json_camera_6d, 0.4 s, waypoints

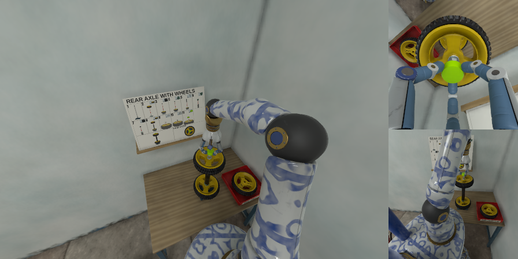R 83 109 712, 0 78 63, -75 -41 51, 33, tips 0 -25 146, 20 12 145, -22 12 146. Base. Camera 1572, 0 -78 -63
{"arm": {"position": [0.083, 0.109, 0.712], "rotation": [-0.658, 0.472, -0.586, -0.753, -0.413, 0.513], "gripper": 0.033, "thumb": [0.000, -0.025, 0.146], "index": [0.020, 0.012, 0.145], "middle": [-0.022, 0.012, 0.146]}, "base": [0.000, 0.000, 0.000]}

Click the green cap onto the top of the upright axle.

{"arm": {"position": [0.082, 0.118, 0.722], "rotation": [-0.658, 0.472, -0.586, -0.753, -0.413, 0.513], "gripper": 0.019, "thumb": [0.000, -0.014, 0.141], "index": [0.008, 0.004, 0.139], "middle": [-0.008, 0.004, 0.139]}, "base": [0.000, 0.000, 0.000]}
